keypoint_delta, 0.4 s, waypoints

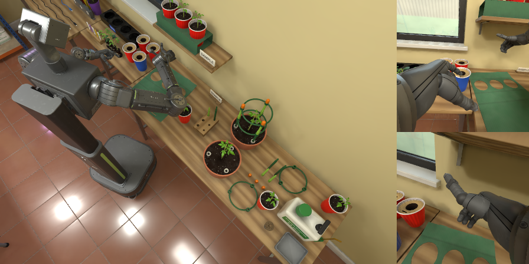R -170 1115 1062, -28 86 43, 72 -11 68, 0, tips 87 55 52, 17 32 94, 5 34 93, -8 32 89, -23 62 91. L -497 1128 1038, 69 68 -24, -45 14 -88, 50, tips 13 4 105, 13 -83 105, 5 -36 63, -8 -33 55, -18 -33 50. Base. Camera 2091, 2 90 44, 100 -3 0

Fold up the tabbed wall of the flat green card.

R520600524562524471560520472i499500500m500500500r500500500l500500500 L665569494450512473475527469t500500500i500500500m500500500l500500499 B500500500
